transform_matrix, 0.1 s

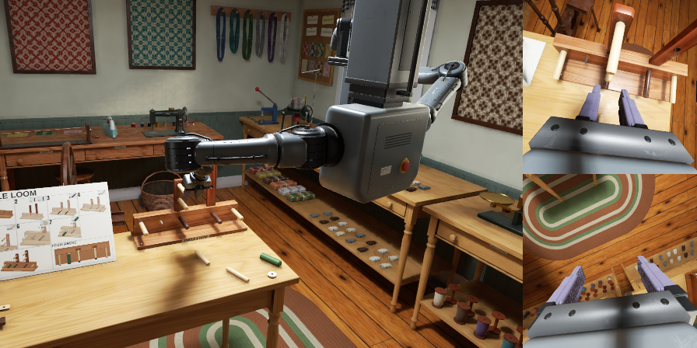R 383 -508 430, 14 6 -99, 91 -41 10, 94. L 566 312 222, 56 -10 -82, -17 -99 0, 34. Base. Camera -722 1050 836, 72 -61 -33, -63 -78 6
right matrix: 0.401 0.905 0.139 0.383 0.910 -0.411 0.056 -0.508 0.108 0.104 -0.989 0.430; gripper: 0.094
left matrix: 0.809 -0.166 0.564 0.566 -0.136 -0.986 -0.095 0.312 0.572 0.000 -0.820 0.222; gripper: 0.034
base: 0.000 0.000 0.000

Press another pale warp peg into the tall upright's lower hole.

left matrix: 0.811 -0.149 0.566 0.531 -0.122 -0.989 -0.085 0.317 0.572 0.000 -0.820 0.187
